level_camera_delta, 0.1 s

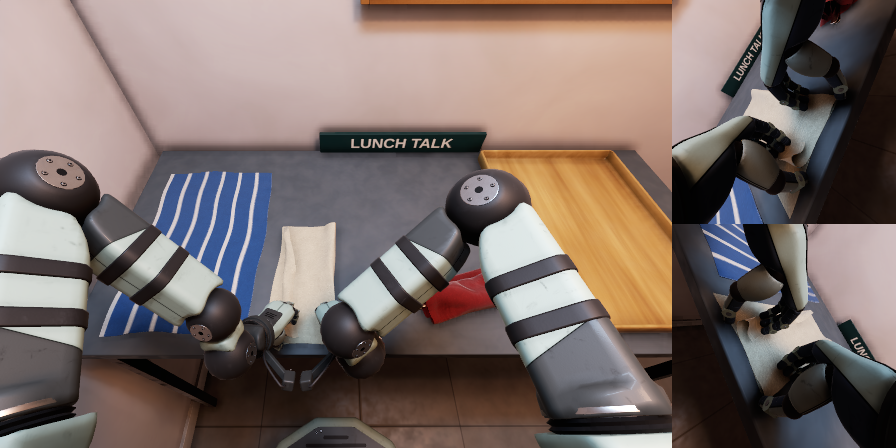R -16 641 215, -1 100 1, -38 -1 93, 40, tips 12 12 104, 18 64 105, 4 64 105, -11 64 103. L -101 641 215, 1 100 1, -36 2 -93, 40, tips 12 -12 104, 17 -64 105, 3 -65 105, -10 -64 102. Base. Head 0 53. Camera 653, 0 79 61, 100 0 0

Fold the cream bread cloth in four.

R501504499499500499482t500504500i500496500m500497500r500494500 L499504499498500501481t500495500i500504500m500503501r500505500 B500500500
